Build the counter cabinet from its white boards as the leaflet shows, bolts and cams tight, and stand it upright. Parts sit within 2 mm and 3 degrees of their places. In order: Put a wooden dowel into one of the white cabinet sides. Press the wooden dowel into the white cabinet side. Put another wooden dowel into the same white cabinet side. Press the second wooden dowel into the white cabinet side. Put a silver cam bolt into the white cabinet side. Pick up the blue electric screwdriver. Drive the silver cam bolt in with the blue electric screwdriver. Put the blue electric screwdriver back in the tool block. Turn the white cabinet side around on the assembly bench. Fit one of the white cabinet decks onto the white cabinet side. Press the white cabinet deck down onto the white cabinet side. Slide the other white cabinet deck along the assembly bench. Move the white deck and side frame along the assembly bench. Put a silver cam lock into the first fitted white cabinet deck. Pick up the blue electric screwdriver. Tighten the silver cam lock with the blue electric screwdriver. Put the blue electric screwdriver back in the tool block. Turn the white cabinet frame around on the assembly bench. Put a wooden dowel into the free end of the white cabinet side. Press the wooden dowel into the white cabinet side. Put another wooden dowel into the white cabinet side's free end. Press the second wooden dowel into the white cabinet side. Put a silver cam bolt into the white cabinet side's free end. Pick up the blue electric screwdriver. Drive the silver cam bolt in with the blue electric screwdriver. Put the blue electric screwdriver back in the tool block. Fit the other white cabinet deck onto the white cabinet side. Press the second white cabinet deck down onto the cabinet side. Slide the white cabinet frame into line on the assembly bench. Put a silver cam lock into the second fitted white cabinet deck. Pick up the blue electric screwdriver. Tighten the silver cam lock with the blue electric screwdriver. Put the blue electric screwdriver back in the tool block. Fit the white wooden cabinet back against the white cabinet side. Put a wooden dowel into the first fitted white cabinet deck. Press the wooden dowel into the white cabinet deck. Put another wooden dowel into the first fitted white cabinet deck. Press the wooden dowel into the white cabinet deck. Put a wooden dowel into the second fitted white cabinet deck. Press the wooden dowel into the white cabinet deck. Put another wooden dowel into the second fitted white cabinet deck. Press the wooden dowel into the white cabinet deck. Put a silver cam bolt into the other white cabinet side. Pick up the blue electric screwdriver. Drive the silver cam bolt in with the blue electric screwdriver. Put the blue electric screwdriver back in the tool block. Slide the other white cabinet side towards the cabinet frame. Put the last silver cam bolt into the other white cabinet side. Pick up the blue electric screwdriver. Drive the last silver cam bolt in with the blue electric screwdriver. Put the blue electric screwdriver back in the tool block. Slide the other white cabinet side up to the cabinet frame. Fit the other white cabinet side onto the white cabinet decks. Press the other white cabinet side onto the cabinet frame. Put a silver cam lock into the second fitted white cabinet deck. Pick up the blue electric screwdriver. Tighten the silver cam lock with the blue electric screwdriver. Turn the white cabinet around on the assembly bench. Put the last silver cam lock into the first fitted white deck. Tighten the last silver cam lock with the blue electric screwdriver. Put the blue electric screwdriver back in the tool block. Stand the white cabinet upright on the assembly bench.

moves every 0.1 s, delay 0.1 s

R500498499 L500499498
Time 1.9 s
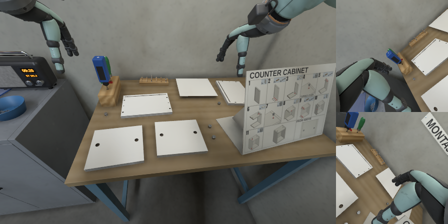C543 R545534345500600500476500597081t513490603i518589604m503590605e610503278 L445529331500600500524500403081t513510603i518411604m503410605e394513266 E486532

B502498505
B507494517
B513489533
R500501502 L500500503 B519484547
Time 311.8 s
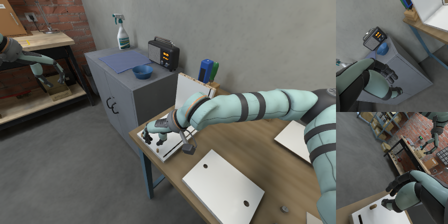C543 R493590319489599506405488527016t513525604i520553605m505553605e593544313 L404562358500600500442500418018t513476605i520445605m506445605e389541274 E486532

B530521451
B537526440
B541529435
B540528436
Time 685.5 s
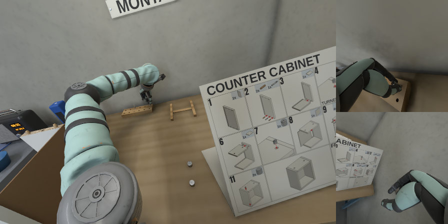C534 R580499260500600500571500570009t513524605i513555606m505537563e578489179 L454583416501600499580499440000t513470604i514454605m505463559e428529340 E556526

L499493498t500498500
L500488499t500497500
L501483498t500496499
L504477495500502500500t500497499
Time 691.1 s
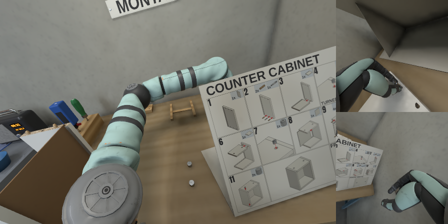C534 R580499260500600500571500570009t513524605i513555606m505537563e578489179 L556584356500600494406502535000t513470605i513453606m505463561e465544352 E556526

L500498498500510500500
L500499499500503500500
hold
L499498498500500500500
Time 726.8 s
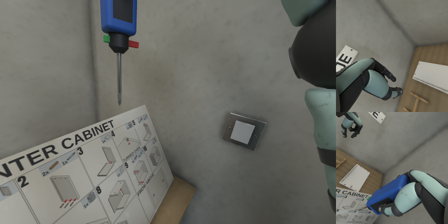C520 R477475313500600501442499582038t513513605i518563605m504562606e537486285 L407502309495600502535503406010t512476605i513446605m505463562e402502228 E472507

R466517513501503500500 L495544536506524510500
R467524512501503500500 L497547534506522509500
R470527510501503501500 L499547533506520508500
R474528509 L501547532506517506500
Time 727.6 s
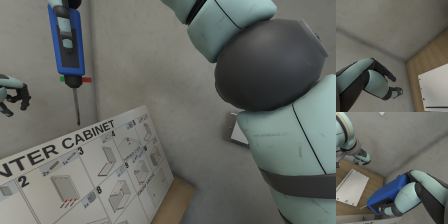C520 R451498323499600502449497586038t513513605i518563605m504562606e524497293 L404543340482595525479521404010t512476605i513446605m505463562e392530240 E472507

R481535507501502501500 L500549532506503498500
R483536506501502501500 L500549531507499496500
R486537505 L501549530507495493500
R489539504500501501500 L501547527507490491500
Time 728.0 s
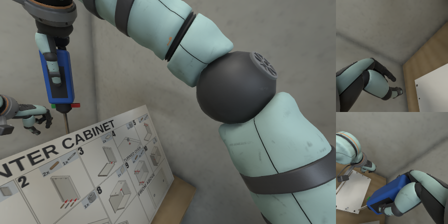C520 R442515327498600504452496587038t513513605i518563605m504562606e522504298 L404565355487593533478530407010t512476605i513446605m505463562e395544248 E472507

R491540503500502501500 L501543523507486490500e512525516
R493540502 L502532515507485490500e509518511
R496539501 L502520508506486491500e506513507
R499532499 L502513503504489493500
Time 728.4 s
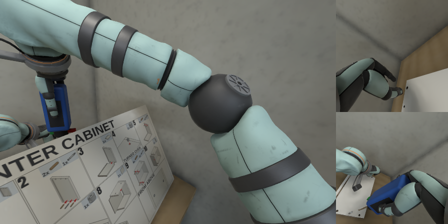C520 R437534328498600504453495588038t513513605i518563605m504562606e522511304 L404582364493592540501540408010t512476605i513446605m505463562e397552251 E472507

R500523499500501500500 L502507500502493496500
R501511499 L502501499501496498500
hold
L501498498
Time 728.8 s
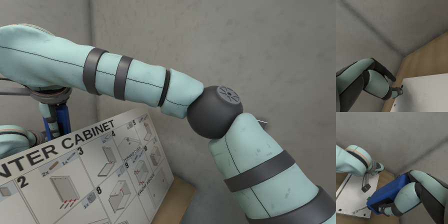C521 R436543328498600504454495589038t513513605i518563605m504562606e523513306 L404585365495591542512542410010t512476605i513446605m505463562e398554252 E472507

hold
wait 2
R502498499
R504497500
hold
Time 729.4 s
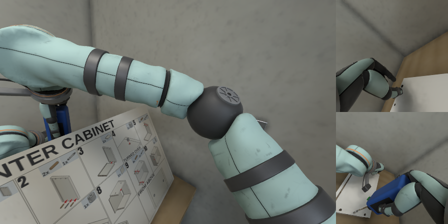C521 R437543328498600504454495589038t513513605i518563605m504562606e523513307 L404585365495591542512542410010t512476605i513446605m505463562e398554252 E472507

hold
hold
R501498498 L502509498
L503518498
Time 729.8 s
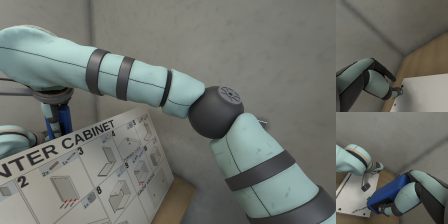C520 R437543329498600504454495589038t513513605i518563605m504562606e523513307 L404586365495591542512542410010t512476605i513446605m505463562e398555252 E472507

R501499499 L503516499
L502511499
Rt501516497i499498500m500484493 L502509499
L501507501500500500500t501505501
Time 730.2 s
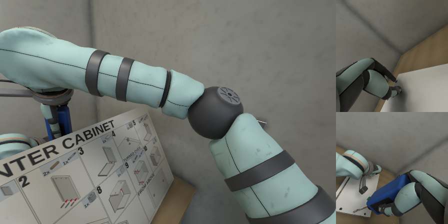C520 R437543329498600504454495589038t513513605i518563605m504562606e523514308 L404591365495591542512542410004t512471603i513446605m505463562e397558253 E472507

Lt501508502
Lt501510502
Lt500513503
R501497499 Lt500514503
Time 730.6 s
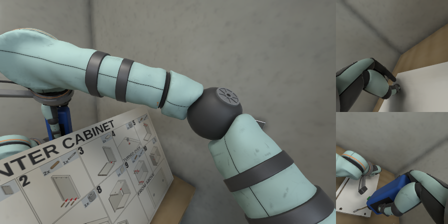C520 R437543329498600504454495589037t514513604i517564606m503561606e523514308 L404592365495591542512542410002t513468602i513446605m505463562e398558253 E472507

Rt499516497 Lt500516503
R501498500 Lt500517503
R501499500 Lt500519503
R501500500 Lt500520504
R501500500 Lt500521504
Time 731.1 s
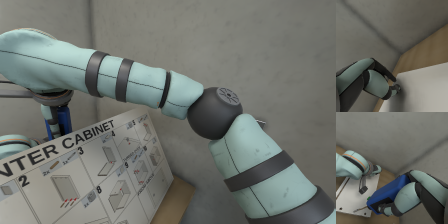C520 R437544329498600504454495589037t514513604i517564606m503561606e523514308 L404592365495591542512543410003t513470602i513446605m505463562e398558253 E472507

R501500500 Lt500522504
R501500500 Lt500523503
R501500500t498516497 Lt500525503
R501500499 Lt500526503
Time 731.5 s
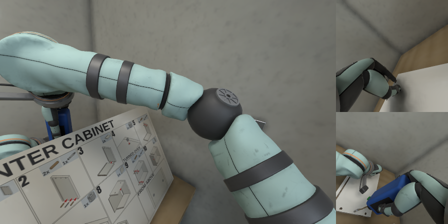C520 R437545329498600504454495589037t514513604i517564606m503561606e523514308 L404591365495590542512543410003t513470603i513446605m505463562e398558253 E472507

R500501499 Lt500527502
R500503500 Lt501528502
R500504501 Lt501529502
R500506501
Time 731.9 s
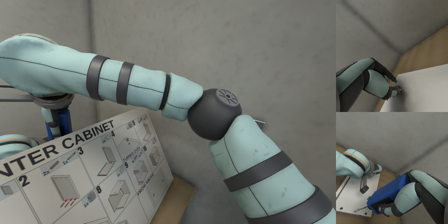C520 R436545329497600504454495589037t513513604i517564606m503562606e523515309 L404591366495590543512543410006t513473604i513446605m505463562e397558253 E472507

R500508501 Lt501528501
R500509501 Lt500528501
R499508501 L500509500
R499508502 Lt500527501
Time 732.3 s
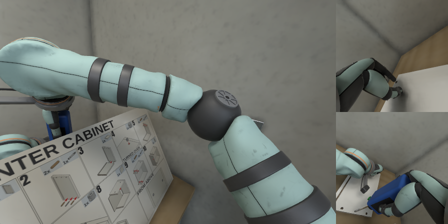C520 R436546329497600504454495588037t512513604i517564606m503562605e522515309 L403591366495590542512543410008t513475604i513446605m505463562e397558254 E472507

R500508502
R500508502 Lt500528500
hold
R499508502
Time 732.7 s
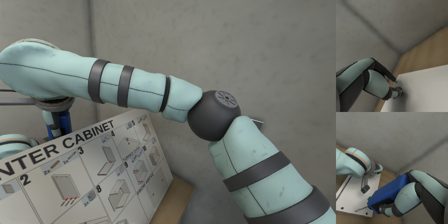C520 R436547329497600504454495588037t512513604i517564606m503562605e522516310 L403591366495590542512543410009t513476604i513446605m505463562e397558254 E472507

R500508502
R500508502 Lt499526501
R500509502
hold
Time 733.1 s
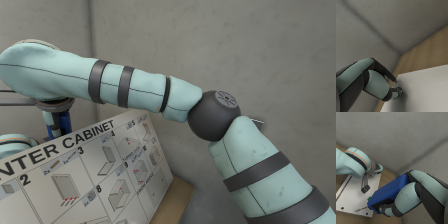C520 R436547329497600504453495588037t512513604i517564606m503562605e523516310 L403591366495590542512543410009t513476604i513446605m505463562e397558254 E472507

Rt502517497i500494498m500489497 Lt499525501
R500509502
hold
R500509502 Lt499524502
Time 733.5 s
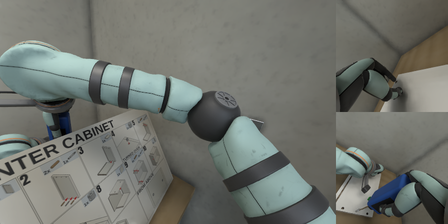C520 R436547329497600504453495588037t512514604i518563605m504563606e523516310 L403591366495590542512543410009t513476604i513446605m505463562e397558254 E472507

hold
R500509503
R499509503 Lt499524501
R499510502
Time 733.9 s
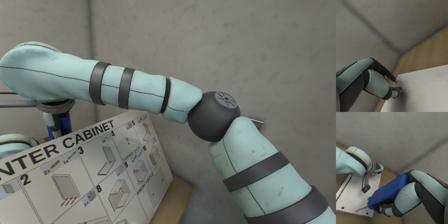C520 R436548329497600504453495588037t512514604i518563605m504563606e523516310 L403591366495590542512543410009t513475605i513446605m505463562e397558254 E472507

R500510502
Lt498523501
R500510503
Lt498523501
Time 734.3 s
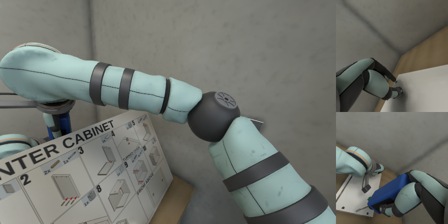C520 R436548329496600504453495588037t511514604i518563605m504563606e523516310 L403591366495590542512543410008t513475604i513446605m505463562e397558254 E472507

hold
hold
hold
hold
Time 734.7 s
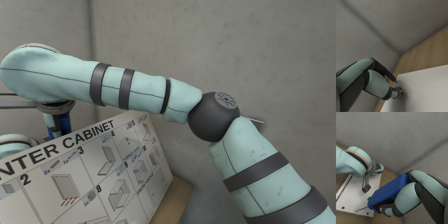C520 R436548329496600504453495588037t511514604i518563605m504563606e523516311 L404591366495590542512543410008t513475604i513446605m505463562e397558254 E472507

hold
hold
Lt498522501
hold
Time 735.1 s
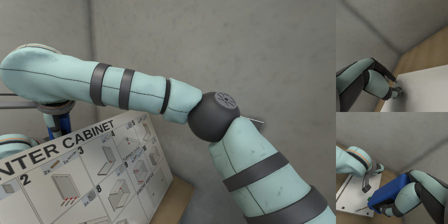C520 R436548329496600504453495588037t511514604i518563605m504564606e523516311 L404591366495590542512543410009t513475604i513446605m505463562e397558254 E472507

Lt498522500
hold
hold
hold
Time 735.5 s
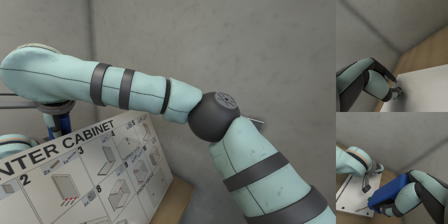C520 R436548329496600504453495588037t511514604i518563605m504564606e523516310 L404591366495590542512543410009t513476603i513446605m505463562e397558254 E472507

Lt498521502
Lt498520502
hold
Lt498520503
hold
Lt498519503
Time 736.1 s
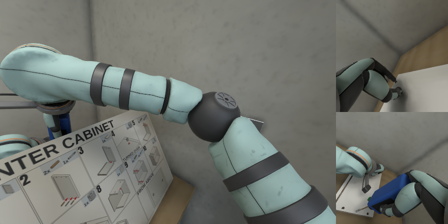C520 R436548329496600504453495588037t511514604i518563605m504564606e523516310 L404591366495590542512543410009t513476603i513446605m505463562e397558254 E472507

hold
hold
hold
R500503502 L499506501
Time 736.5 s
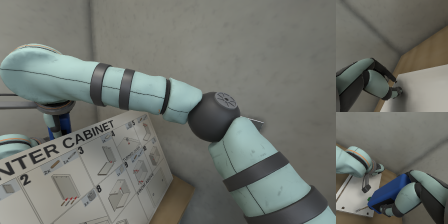C520 R436548329496600504453495588037t511514604i518563605m504564606e523516311 L404591366495590542512543410008t513475604i513446605m505463562e397558254 E472507

R500496502 L499502501
R500486502 L499497501
R501475500 L500492499
R502463497501501501500 L501487498t497514500
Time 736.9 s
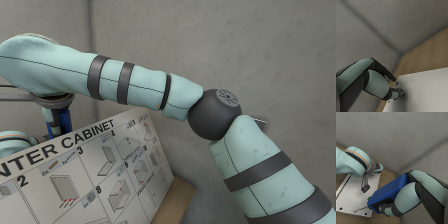C521 R437542329498600504454496589037t513513604i517563605m503563606e523513306 L404588365495591542512542410019t513485606i513446605m505463562e398556252 E472507

R504455495502502501500 L502484497t498507500
R508449494502502502500 L502483497t500491499
R512445493503502503500t500517497 L501485497t502485499
R518445492503503503500 L499486495501500500500t502485499
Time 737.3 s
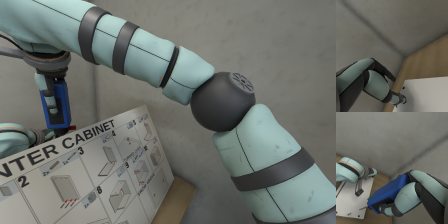C520 R439521327495600507456492590037t513513604i517563605m503563606e523505300 L404582365495591542512542410019t512485606i513446605m505463562e397553252 E472507

R523447490503504503500 L495486490503500501500
R528449487503503503500 L488490483504501501500e486496484
R531451485502502503500t499516497 L483495477504501500500
R535454484501501502500 L481498475504501500500
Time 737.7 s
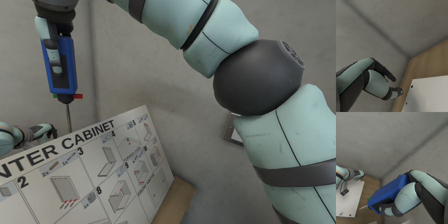C520 R450499322490599511461486591037t512513604i517563605m503563606e530495294 L399578358494588547511547412010t513477605i513446605m505463562e391551244 E472507

R538457485501500501500 L480500475504501500500
R541460485500498500500 L481502475504501500500
R543463485499496498500 L481503476504501501500
R546467486497492495500 L481504476504501501500
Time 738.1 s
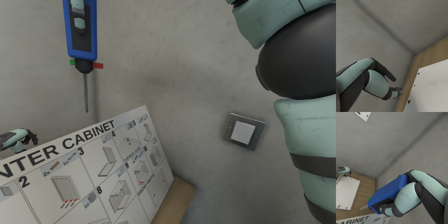C520 R467482316490599511458486590037t511514604i517563605m503563606e541488290 L389579348494585553509553416010t513477605i513446605m505463562e383553232 E472507

R546474488494488494500 L482506477504501500500
R536490492493487493500 L487509483503500500500
R523504496494489493500 L493510489502500500500
R510507499496493495500 L498507495
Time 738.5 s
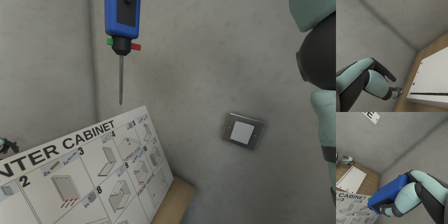C520 R482477312498600502442497582037t511514604i517563605m503563606e549487290 L383582341494582557509557418010t513477605i513446605m505463562e379557224 E472507

R503503500
Rt499516497
hold
hold
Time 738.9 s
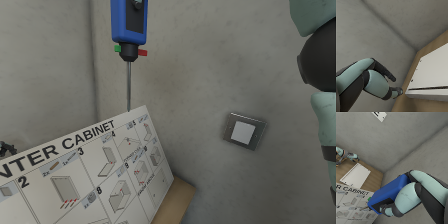C520 R483478311500600500441500580037t511514604i517563605m503563606e550487290 L383583341495582557509557418010t513477605i513446605m505463562e379557223 E472507

hold
R502500500
hold
hold
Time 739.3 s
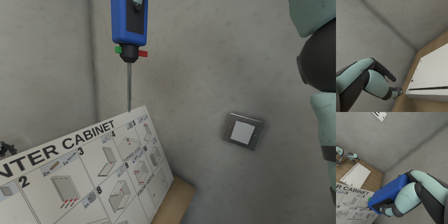C520 R483479312500600500441500580037t511514604i517563605m503563606e550487290 L383583341495582557509557418010t513477605i513446605m505463562e379557223 E472507

hold
L501504499
L502510500
L502516501
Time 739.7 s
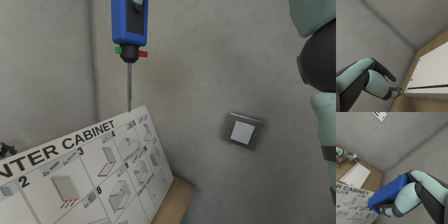C520 R483478312500600500441500580037t511514604i517563605m503563606e550487290 L383585341494582557509557418010t513477605i513446605m505463562e379559223 E472507

L502519502
L504515503
Rt498516497m501488497 L506509504
R502498499 L507504509
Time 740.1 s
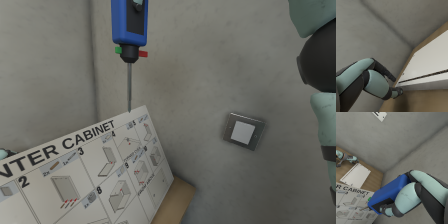C520 R483479312500600500441500580037t511514604i517563605m503563606e550487290 L384592343495582557509557418010t513477605i513446605m505463562e381564225 E472507

L507500514
L507498516
L507498517
L508499517501500501500t500499499
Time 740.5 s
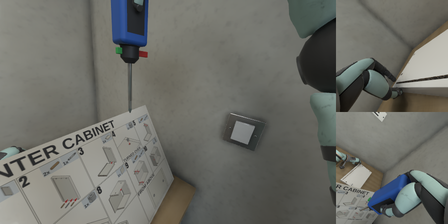C520 R483479312500600500441500580037t510514604i517563605m504563606e550487290 L386593350495582557509557418010t512477605i513446605m505463562e384565232 E472507

L509498516
L509498515
L509498515t501499500
L511498515
